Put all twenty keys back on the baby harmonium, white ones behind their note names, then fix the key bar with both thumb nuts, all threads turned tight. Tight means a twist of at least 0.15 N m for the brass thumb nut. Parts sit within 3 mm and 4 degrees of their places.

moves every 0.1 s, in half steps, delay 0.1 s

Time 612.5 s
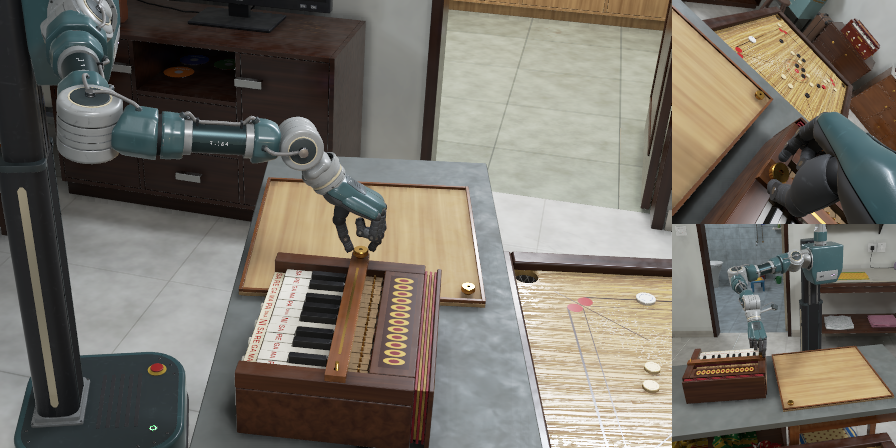C530 R515703595501600501600499509014t512528624i518568625m506545570r490542562l479541556e409644579

Rt490507500i510493500
Rt498509499i503492499
Rt506512499i496489498
Rt510514498i493487497
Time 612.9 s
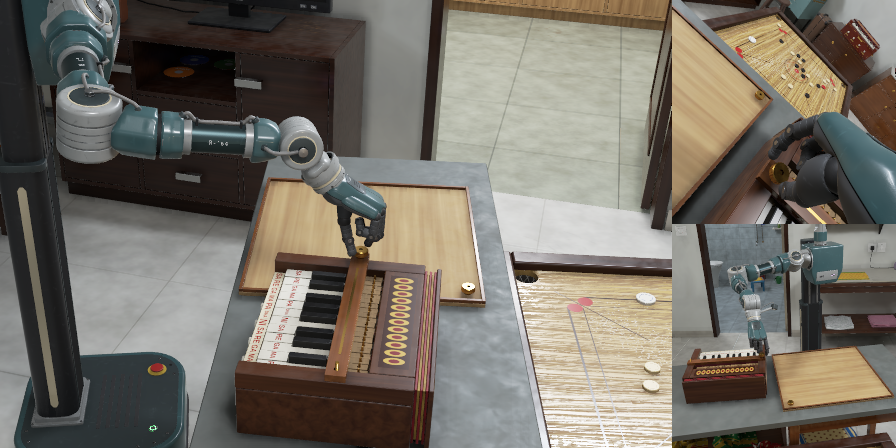C530 R515703595501600501600499509004t501534624i529560625m506545570r490542562l479541556e409644579

Rt511510499i495492498
hold
Rt509508498i497496498
Rt509508497i496496497
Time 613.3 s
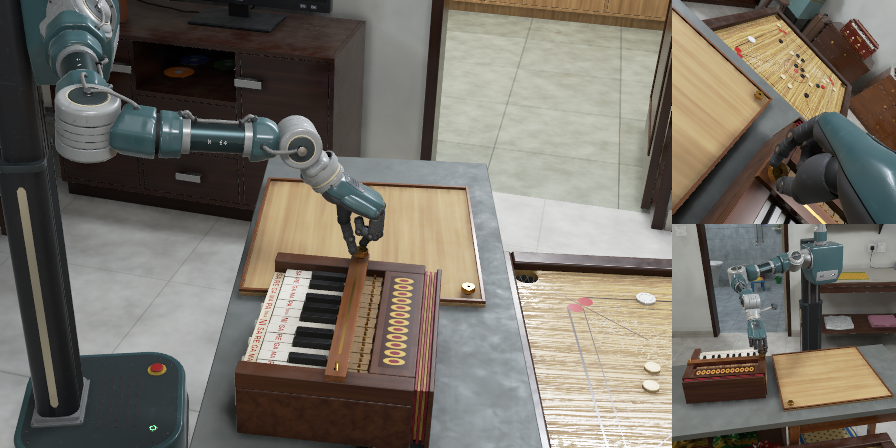C530 R514703595501600501600499509000t506536625i525555624m506545570r490542562l479541556e409644579

Rt510509496
Rt510510496i495495497
Rt510510496
Ri496493498
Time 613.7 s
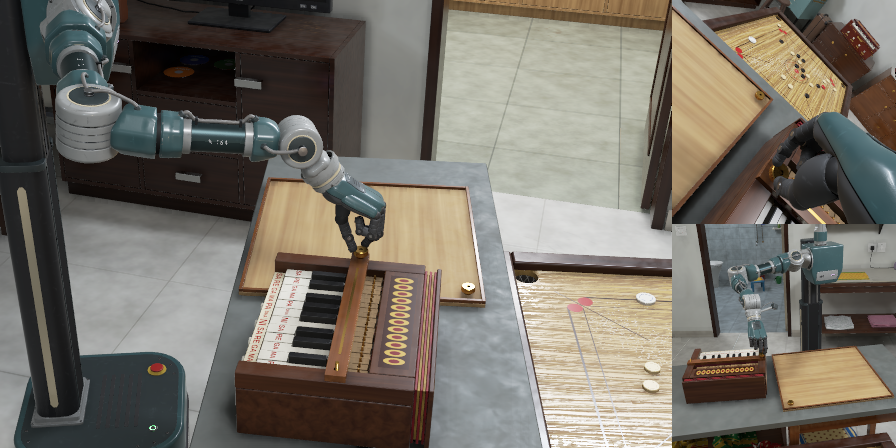C530 R515703595501600501600499509000t512537623i520558624m506545570r490542562l479541556e409644579

Rt506508497i498493498
Rt501495501i497506501
Rt500492501i498509501
Rt500491501i499510501
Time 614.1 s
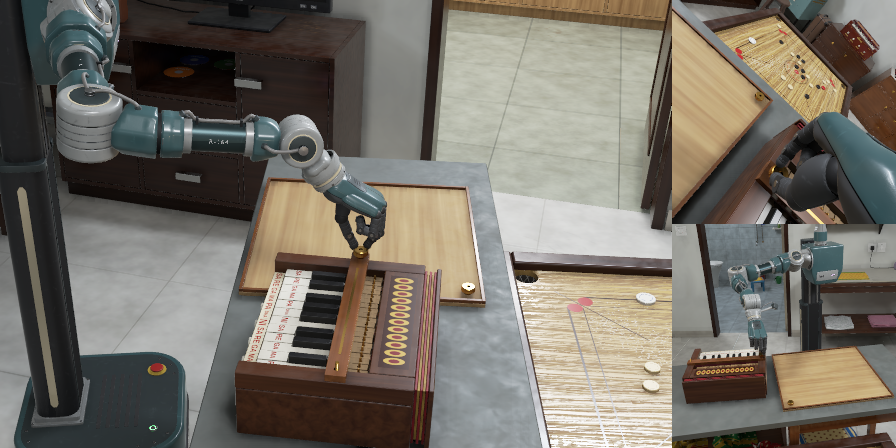C530 R515702595501600501600499509002t516536623i516561625m506545570r490542562l479541556e409644579

Rt496493500i503506500
Rt490498500i508500500
Rt486504500i512496500
Rt487506500i512494500
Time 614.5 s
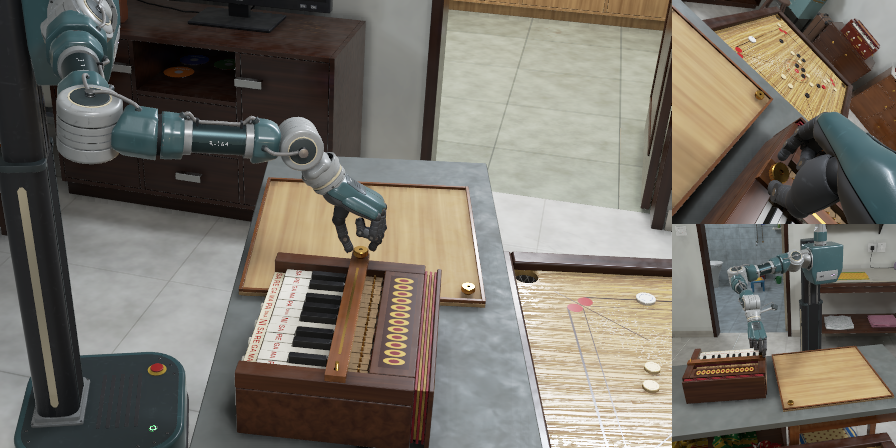C530 R515703595501600501600499509013t509528624i521568625m506545570r490542562l479541556e409644579

Rt494508500i506493499
Rt503510499i499490498
Rt509513499i494487497
Rt512510499i494490498
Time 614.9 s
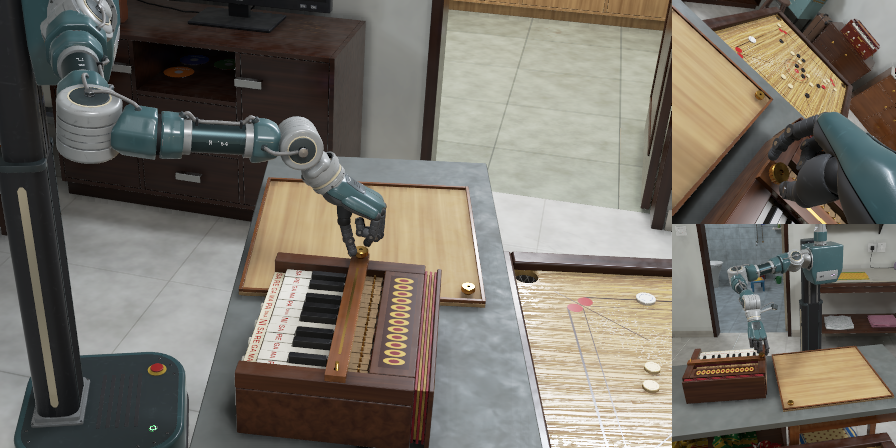C530 R515703595501600501600499509002t502535624i528558624m506545570r490542562l479541556e409644579

hold
Rt510508498i497496498
Ri497496498
Rt510508497i496496497
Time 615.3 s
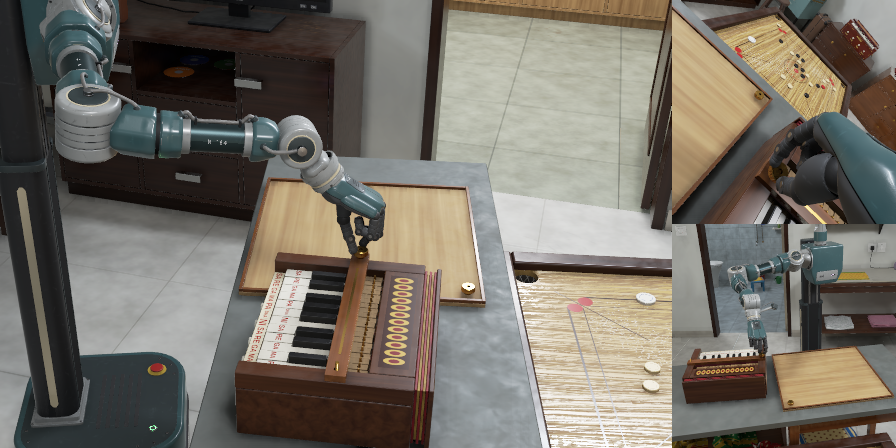C530 R514703595501600501600499509000t506536624i524555624m506545570r490542562l479541556e409644579

Ri495496497
Rt510510496i495495497
Rt509510496
Ri497493498
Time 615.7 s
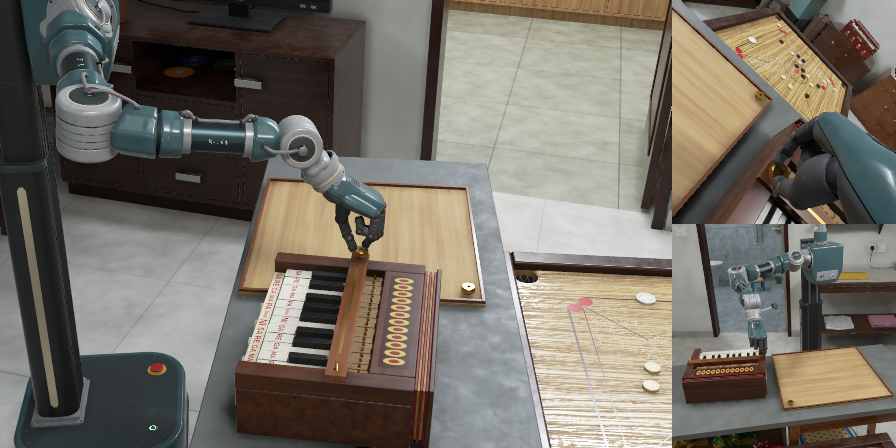C530 R515702595501600501600499509000t513537623i519559624m506545570r490542562l479541556e409644579

Rt502495501i497505501
Rt500493501i497507501
Rt500490501i499509501
Rt498492501i501507501
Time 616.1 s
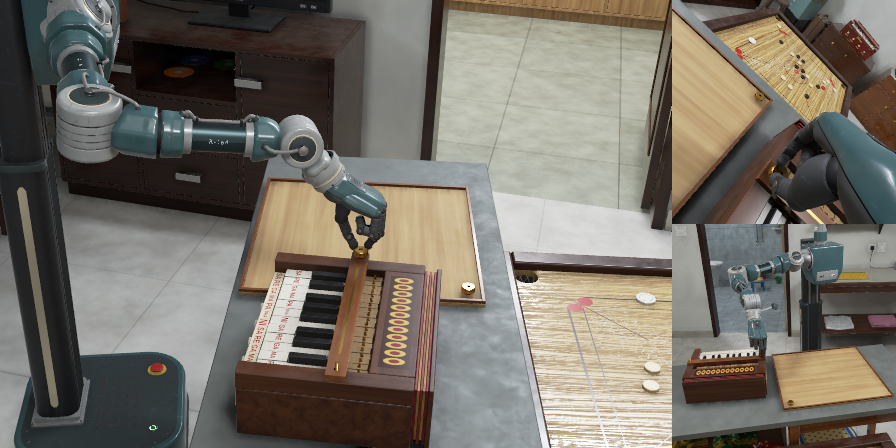C530 R515703595501600501600499509006t516533624i515564625m506545570r490542562l479541556e409644579

Rt493497500i507502500
Rt487503500i511498500
Rt486506500i513494500
Rt491507500i508493500
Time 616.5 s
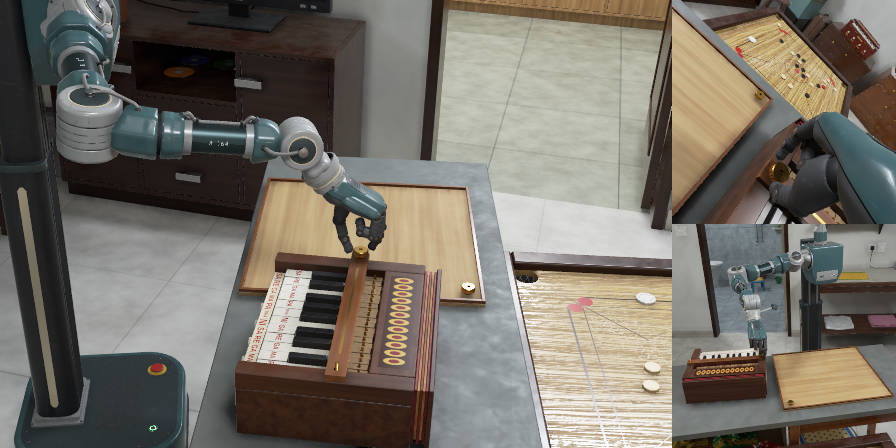C530 R515703595501600501600499509012t506529624i524567625m506545570r490542562l479541556e409644579

Rt499509500i501491499
Rt507512498i495488497
Rt510514497i493488496
Rt511510499i496493498
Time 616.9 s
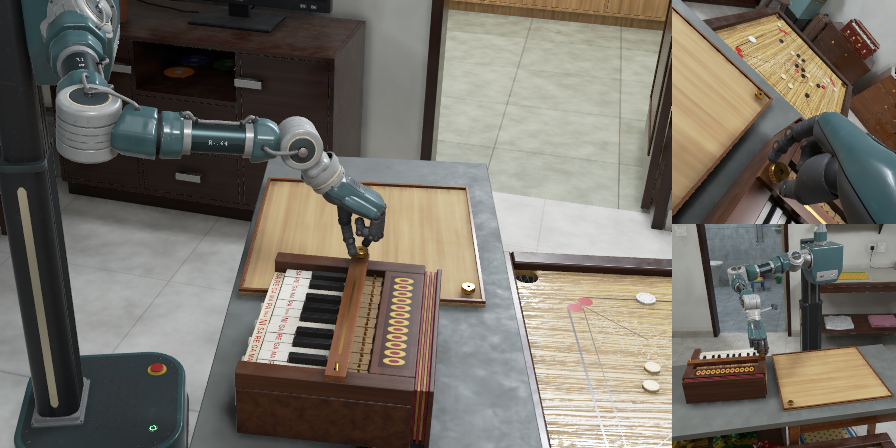C530 R514703595501600501600499509000t503536624i527556624m506545570r490542562l479541556e409644579

Rt510508498i497496498
Ri497496498
Rt510508497i496496498
Rt510509497i496496498
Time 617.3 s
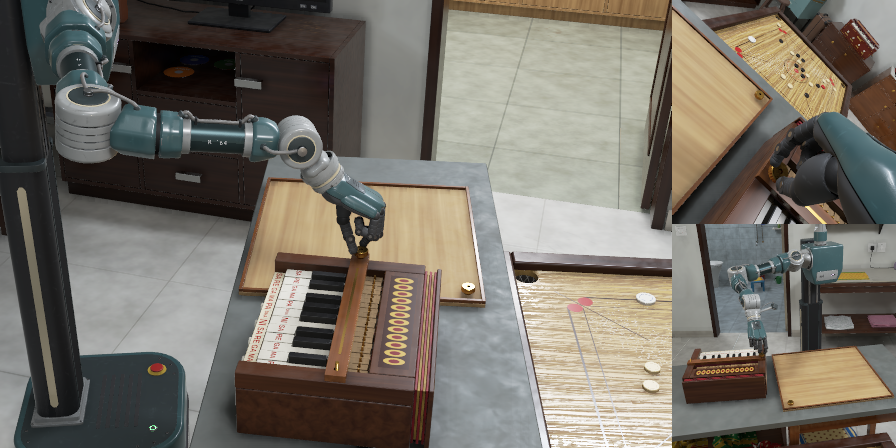C530 R514703595501600501600499509000t507536624i524556624m506545570r490542562l479541556e409644579

Rt510509497i495495498
Rt509509496
Rt507507497i496494497
Ri498493497
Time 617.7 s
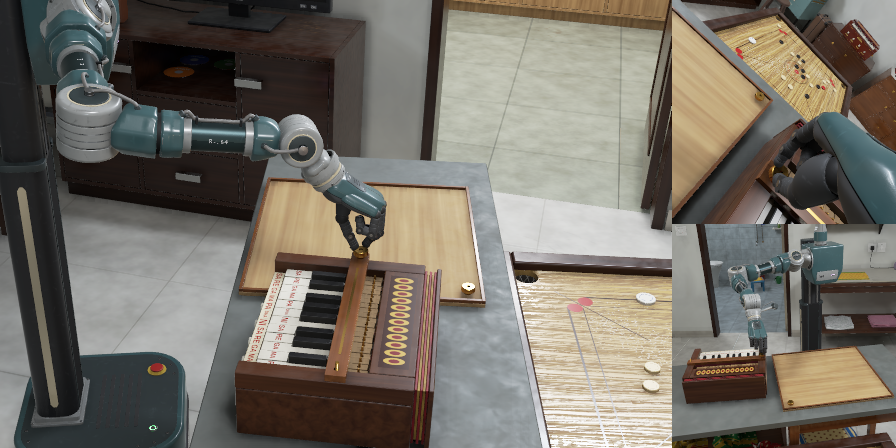C530 R515702595501600501600499509000t514537623i519559625m506545570r490542562l479541556e409644579

Rt501494501i497506501
Rt500491501i499509501
Rt499491501
Rt495494500i504506500
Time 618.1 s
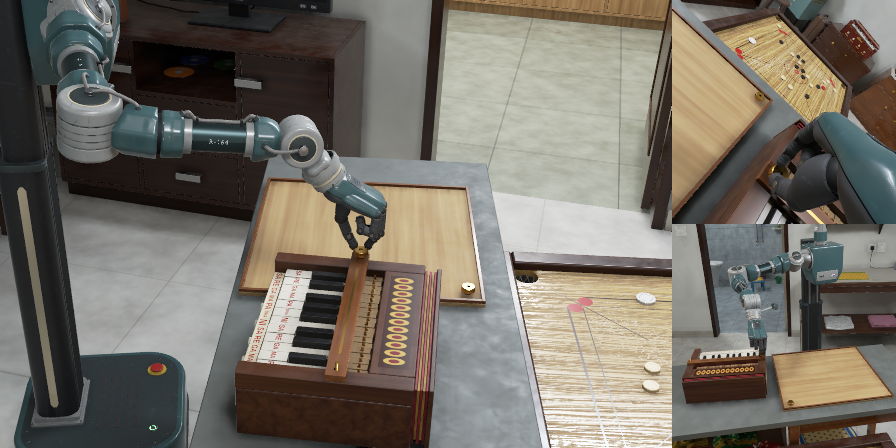C530 R515703595501600501600499509009t516532624i515565625m506545570r490542562l479541556e409644579

Rt489500500i510500500
Rt486504500i513496500
Rt488506500i511494500
Rt496508500i504492499
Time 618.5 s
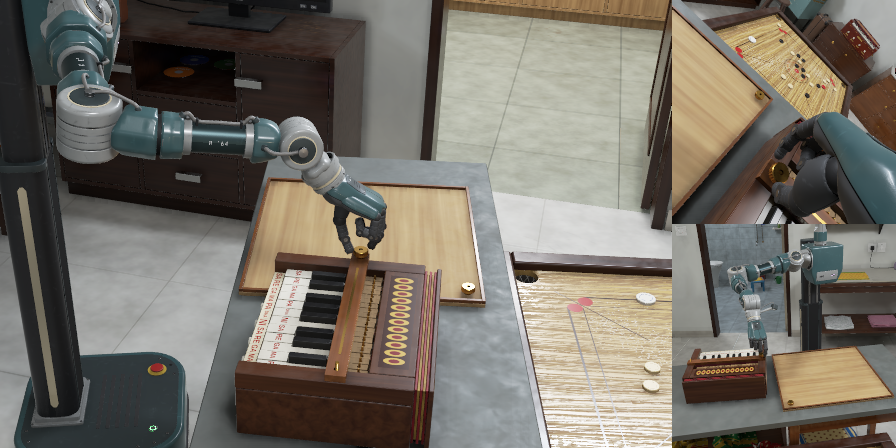C530 R515703595501600501600499509010t504530624i527566625m506545570r490542562l479541556e409644579

Rt504511499i497489498
Rt510513498i494487497
Rt512510499i495491498
hold
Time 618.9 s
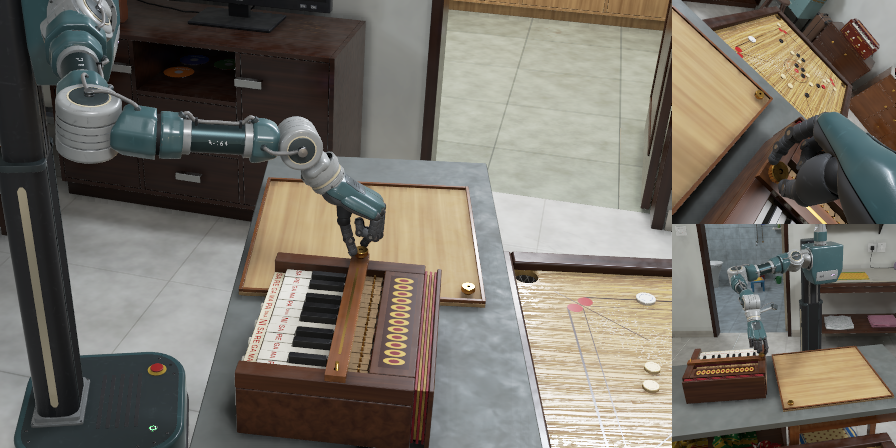C530 R514703595501600501600499509000t504536624i526555624m506545570r490542562l479541556e409644579

Rt509508498i497496498
Rt508508498i496497498
Rt509508497i495497498
Rt510508497i495496498
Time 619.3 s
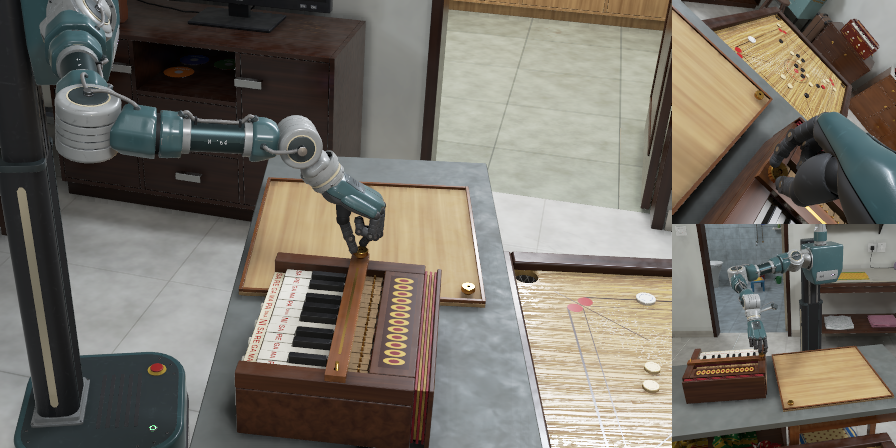C530 R514703595501600501600499509000t508537624i524556624m506545570r490542562l479541556e409644579

Rt509508496i495495497
Rt508507497
Ri497494497
Rt502495501i497505501
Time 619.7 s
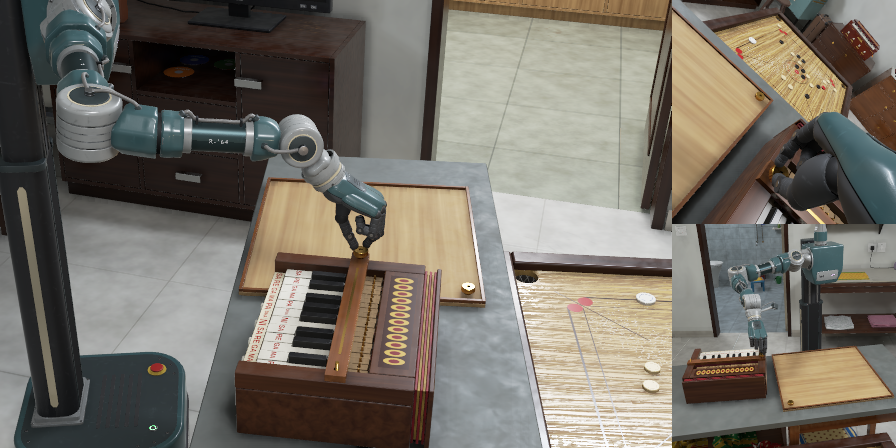C530 R515702595501600501600499509000t515537623i517559624m506545570r490542562l479541556e409644579

Rt500492501i498508501
Rt499490501i499509501
R496504501t496492501i502507501
Rt491498500i508502500
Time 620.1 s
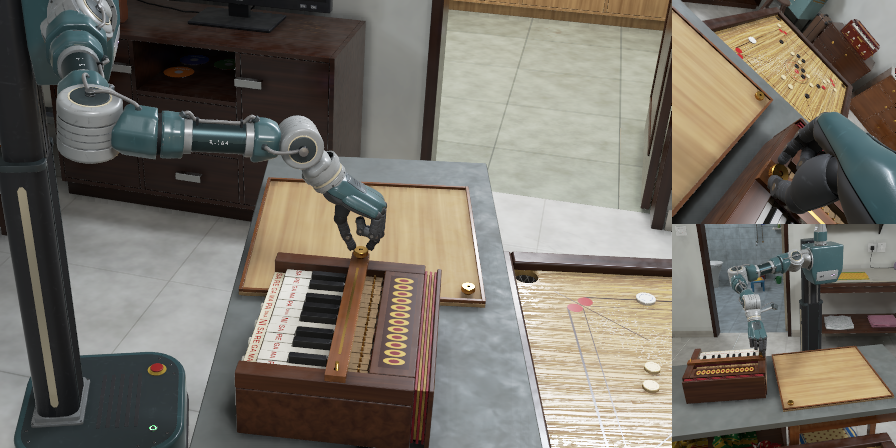C530 R515703595501600501600499509012t516530624i515567625m506545570r490542562l479541556e409644579

Rt487503500i512497500
Rt487507500i512494500
Rt493508500i507493500
Rt501510499i500491498
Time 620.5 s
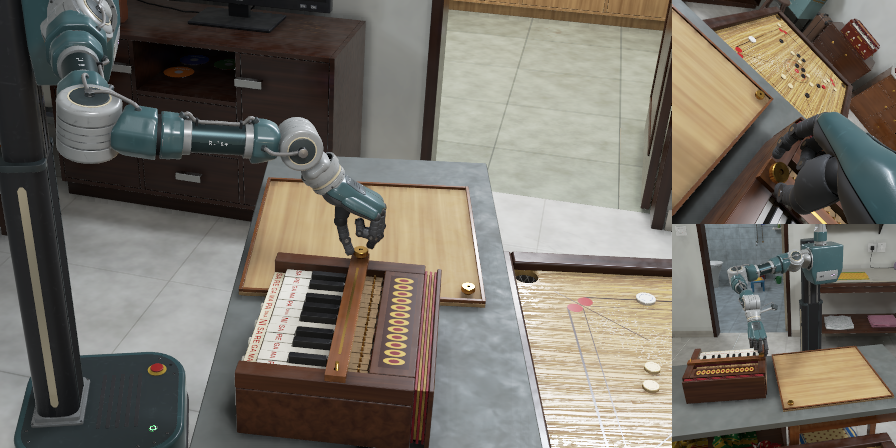C530 R515703595501600501600499509008t502532624i529564625m506545570r490542562l479541556e409644579

Rt508512498i495488497
Rt510514498i494488497
Rt511509499i496493498
Ri496494498
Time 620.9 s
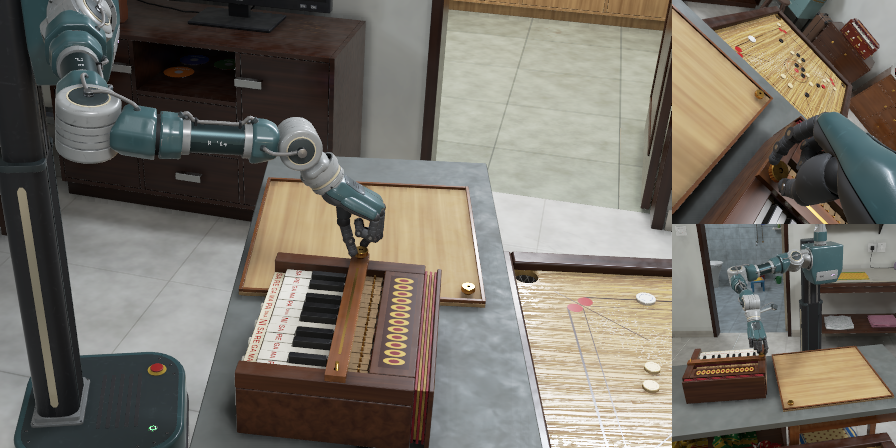C530 R514703595501600501600499509000t503537624i526556624m506545570r490542562l479541556e409644579

Rt511508498i496495498
Rt510509497i496496498
Rt510509496i495496497
Rt510509496
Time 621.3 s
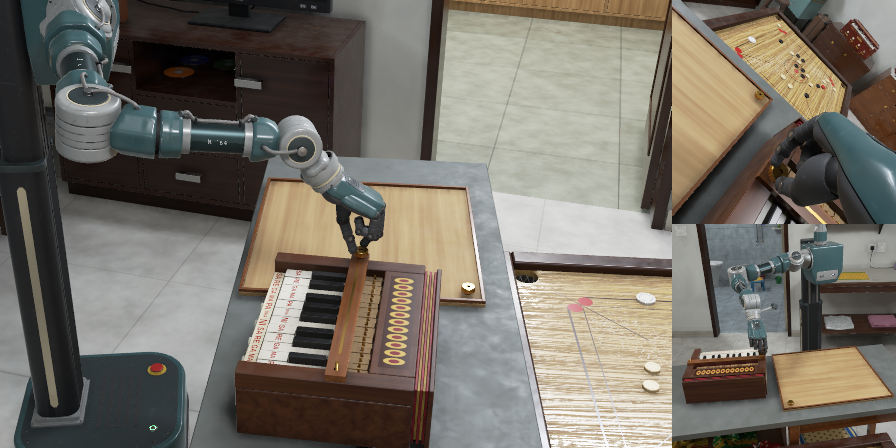C530 R515703595501600501600499509000t508536624i523557624m506545570r490542562l479541556e409644579

Rt509509496i496494497
Rt507507497i497493498
hold
Rt501493501i497506501
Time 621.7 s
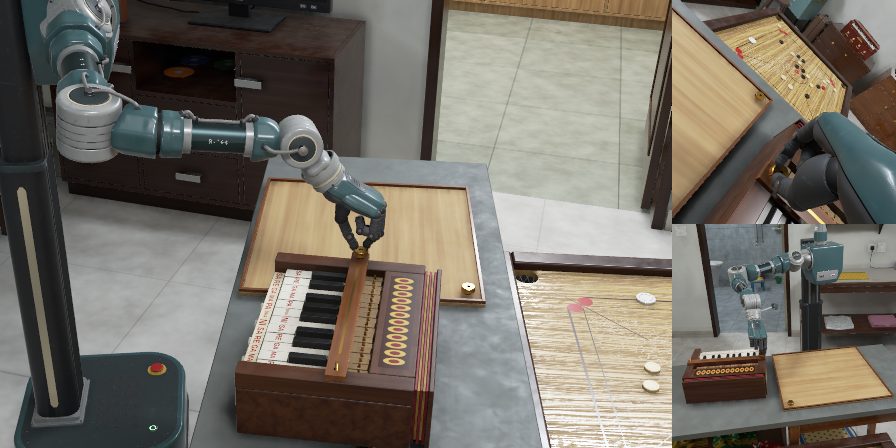C530 R515702595501600501600499509000t515537623i517559624m506545570r490542562l479541556e409644579

Rt500490501i498509501
Rt498491501i500510501
Rt493495501i505505501
Rt488501500i510499500
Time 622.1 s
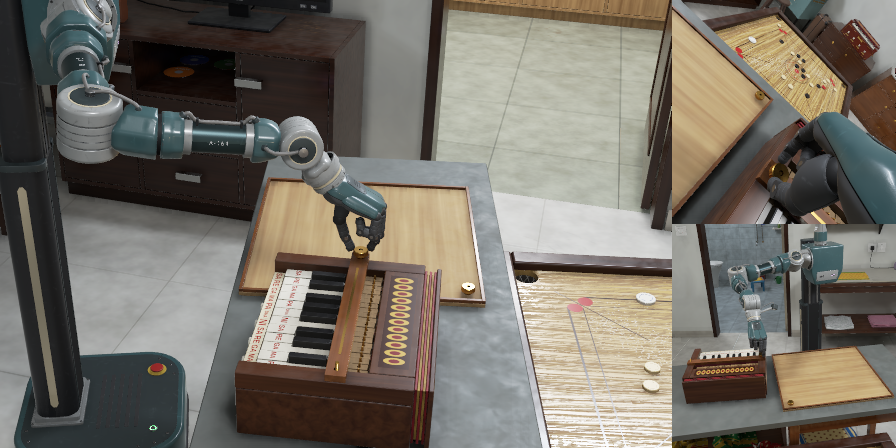C530 R515703595501600501600499509013t515529624i516568625m506545570r490542562l479541556e409644579

Rt486505500i513495500
Rt490507500i509493499
Rt498509500i503492499
Rt506512499i496489498
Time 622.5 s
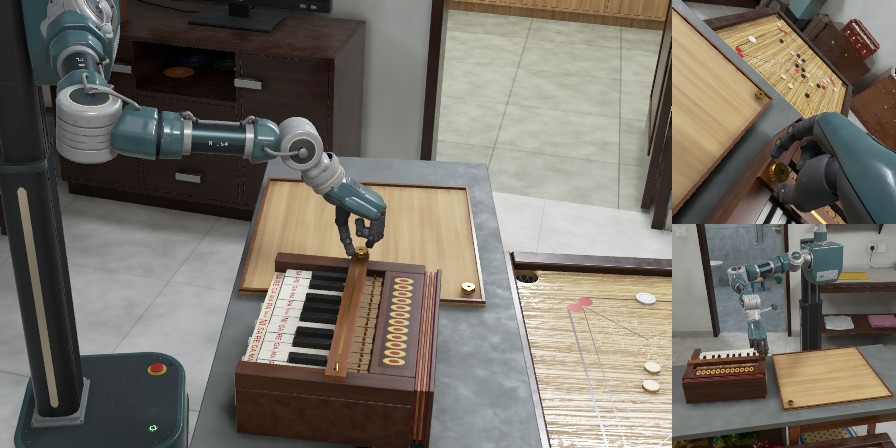C530 R515703595501600501600499509006t500533624i529563625m506545570r490542562l479541556e409644579

Rt510514498i494487497
Rt511510499i495492498
Rt511509499
Rt511508498i497495498
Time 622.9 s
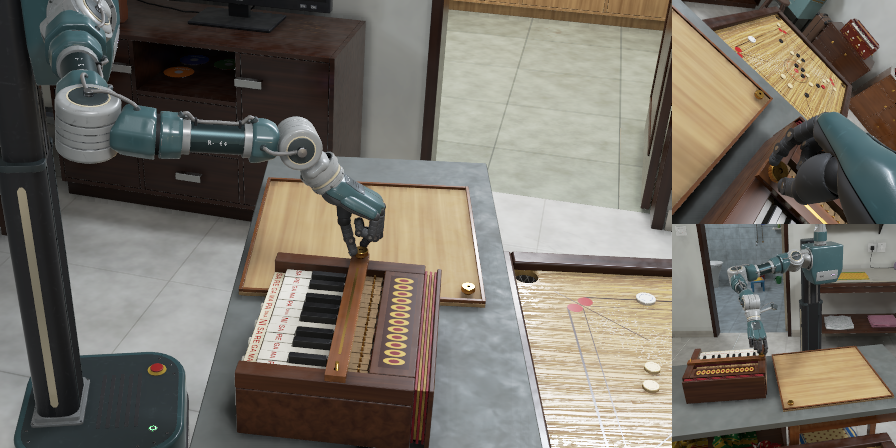C530 R514703595501600501600499509000t505536625i525555624m506545570r490542562l479541556e409644579

Rt510509497i497496497
Rt510509496i496496497
Rt510509496i495495497
Rt509510496i495494497
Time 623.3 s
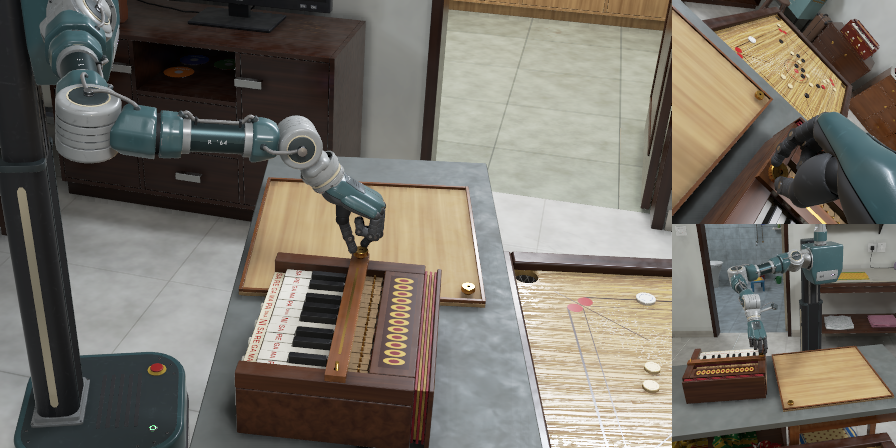C530 R515703595501600501600499509001t510536624i522558624m506545570r490542562l479541556e409644579

Rt508509497
R498504500i497493498
Rt502494501i497505501
Rt500491501i498508501
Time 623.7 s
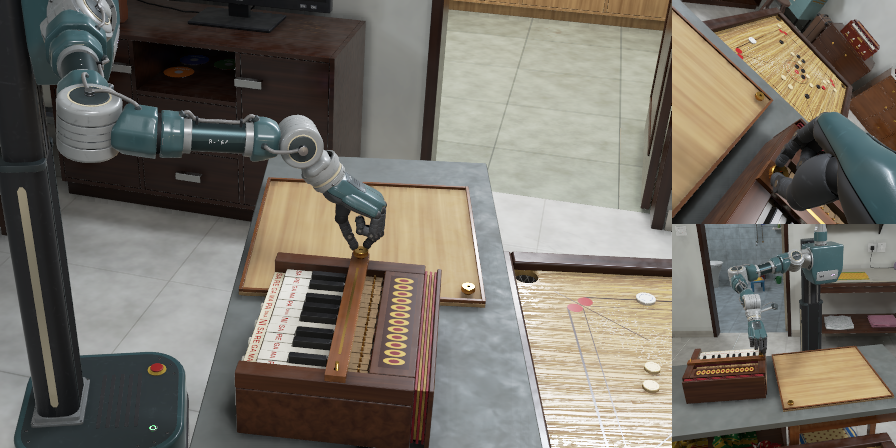C530 R515702595501600501600499509000t516537623i516560624m506545570r490542562l479541556e409644579

Rt499490501i499509501
Rt495493500i503506500
Rt491499500i509501500
Rt487504500i513496500
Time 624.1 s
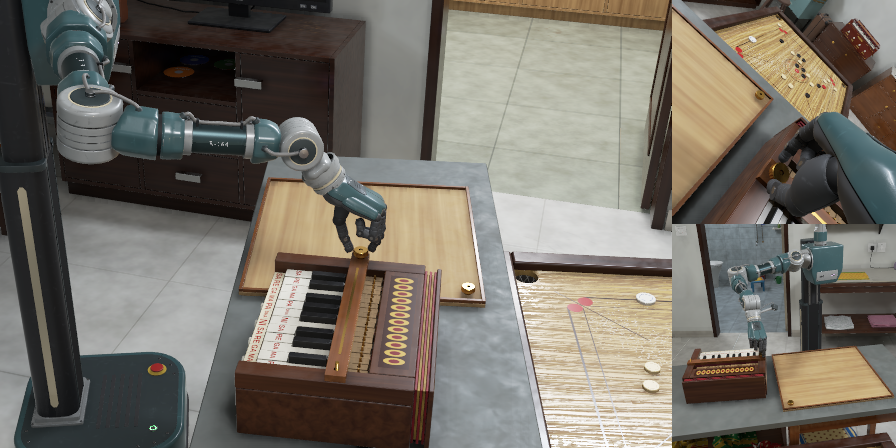C530 R515703595501600501600499509014t513528624i517568625m506545570r490542562l479541556e409644579

Rt488507500i512494500
Rt494508500i505493500
Rt502511499i498490498
Rt509513498i494488497
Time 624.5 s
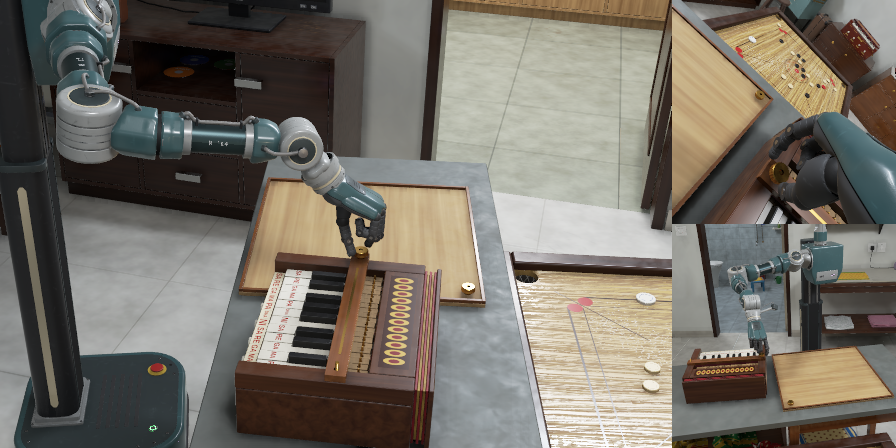C530 R515703595501600501600499509005t501534624i530561625m506545570r490542562l479541556e409644579

Rt512510499
hold
Rt509508498i497495498
Rt508508497i496496498
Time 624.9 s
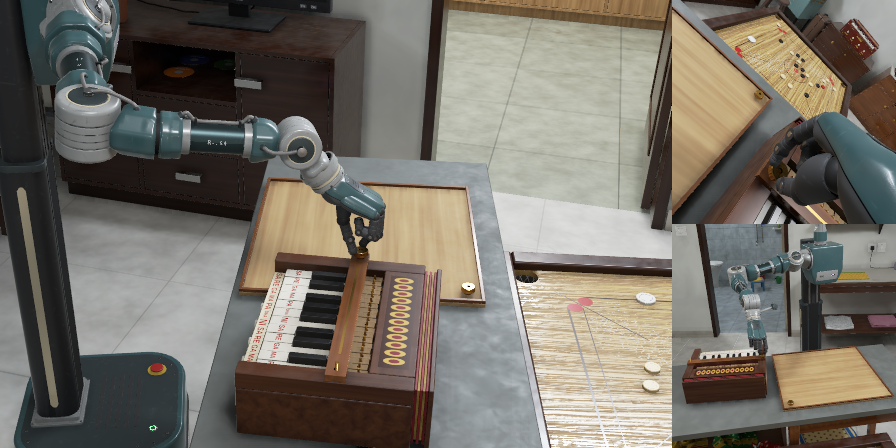C530 R514703595501600501600499509000t506536625i525555624m506545570r490542562l479541556e409644579

Rt509509497i495496498
Rt510509497i495496498
Rt510509496i496495497
Rt509510496i496494497
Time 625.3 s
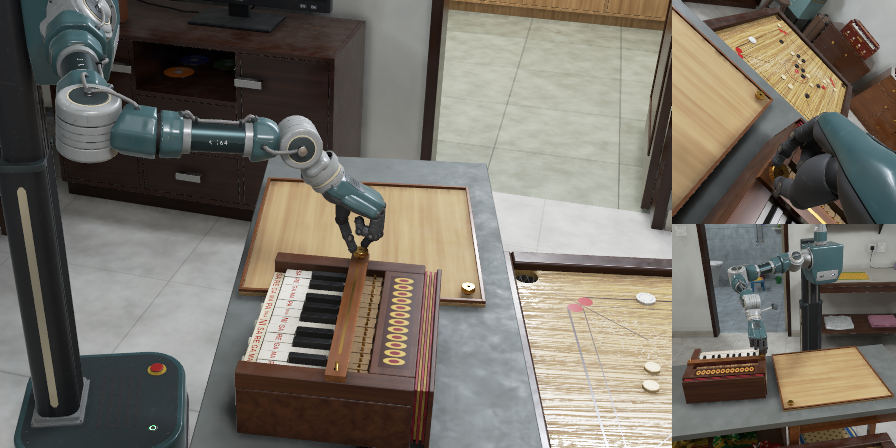C530 R515703595501600501600499509000t511537624i521558624m506545570r490542562l479541556e409644579

hold
Rt501495501i496505501
Rt500493501i498507501
Rt500490501i499509501
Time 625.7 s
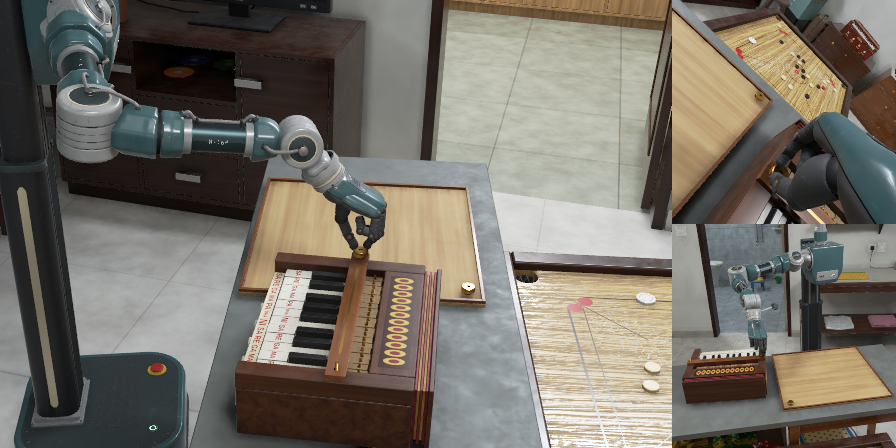C530 R515703595501600501600499509002t516536623i516560624m506545570r490542562l479541556e409644579

Rt497492501i501507501
Rt492497500i506503500
Rt487503500i511498500
Rt487506500i513494500
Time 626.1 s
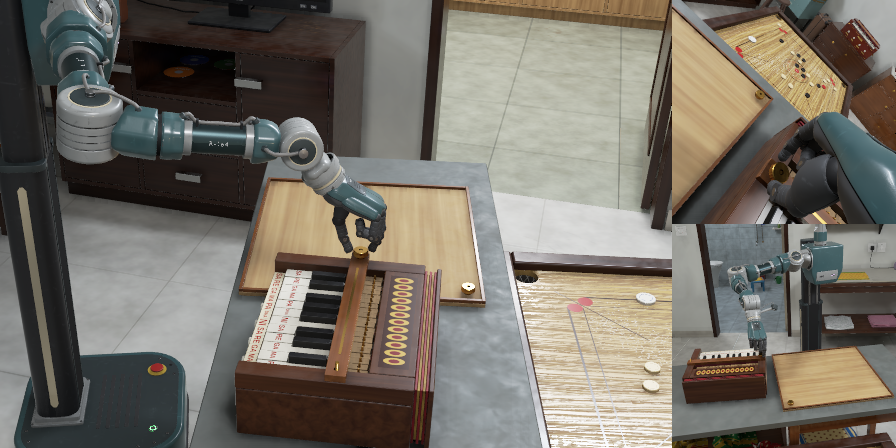C530 R515703595501600501600499509014t511528624i519568625m506545570r490542562l479541556e409644579

Rt492507500i509493500
Rt500509500i501491499
Rt507512498i495488497
Rt510514498i493487497
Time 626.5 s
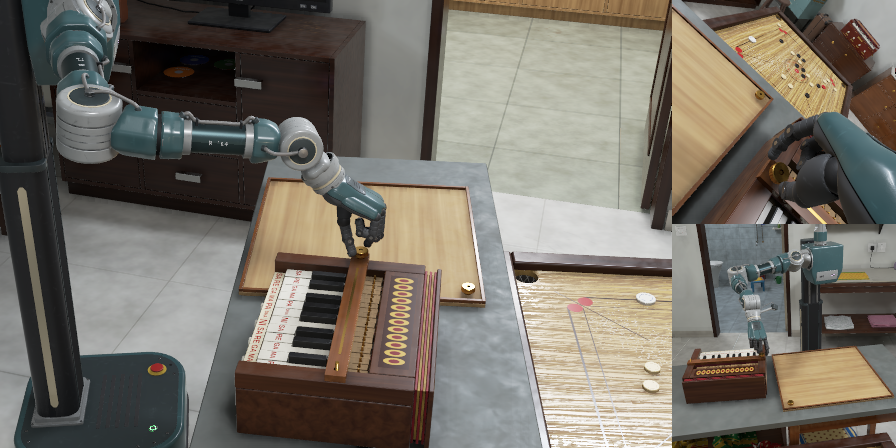C530 R515703595501600501600499509003t501534624i529559625m506545570r490542562l479541556e409644579

Rt511510499i496493498
Ri497495498
Rt509508498i497496498
Rt510508497i496496498
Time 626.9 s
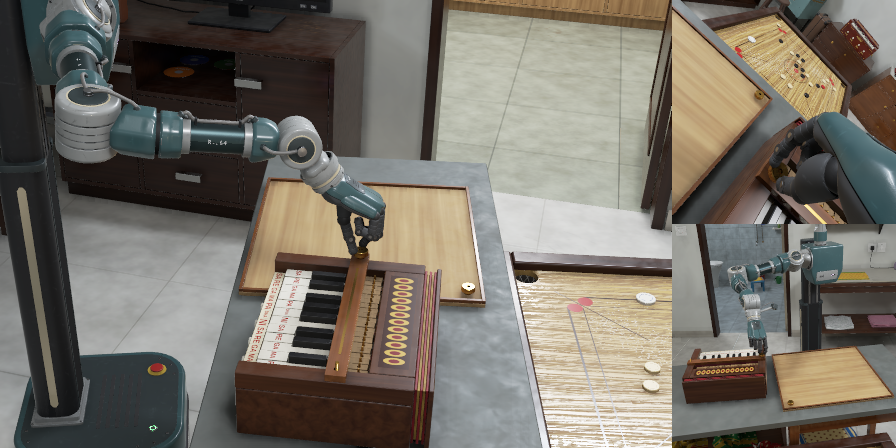C530 R514703595501600501600499509000t506536625i525555624m506545570r490542562l479541556e409644579

Rt510509496i495496497
Rt510509496i495495497
Rt509509496i496494497
Rt507507497i497494498
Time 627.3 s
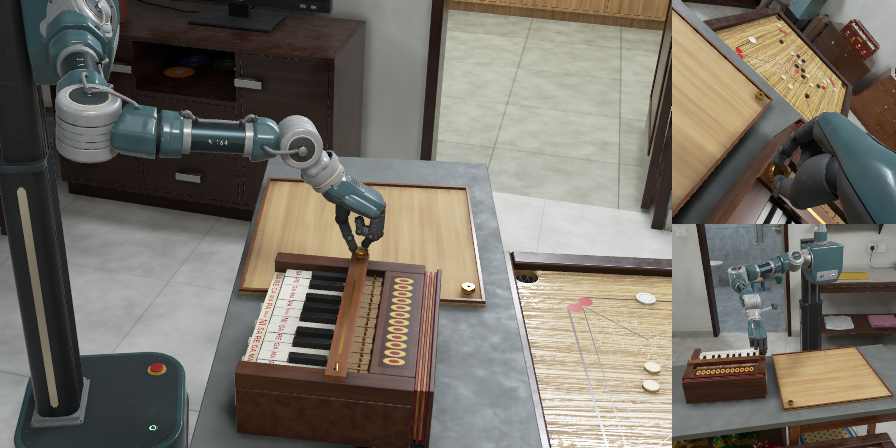C530 R515703595501600501600499509000t513538623i519558624m506545570r490542562l479541556e409644579

Rt506508497
Rt501494501i497506501
Rt500491501i498509501
Rt499491501i499509501
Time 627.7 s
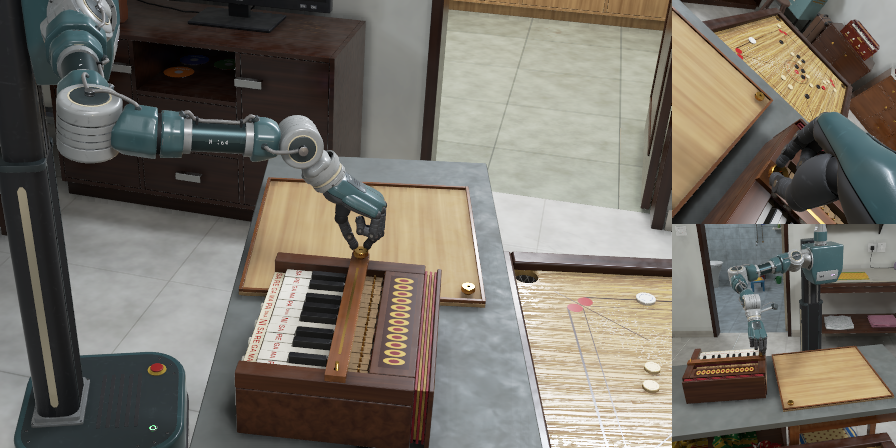C530 R515703595501600501600499509002t516536623i516561625m506545570r490542562l479541556e409644579

Rt495494500i504506500
Rt489500500i510500500
Rt486504500i513496500
Rt488506500i511494500
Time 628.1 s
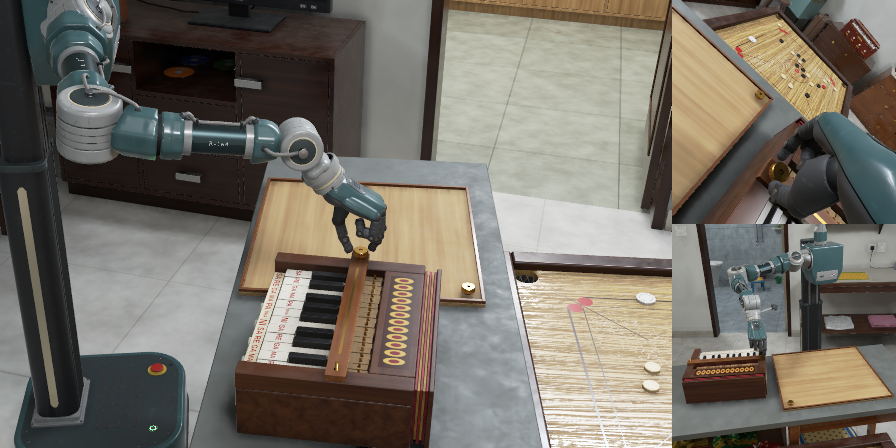C530 R515703595501600501600499509013t509529624i522568625m506545570r490542562l479541556e409644579

Rt496508500i504492499
Rt504511499i497489498
Rt510513499i494487497
Rt512510499i495491498
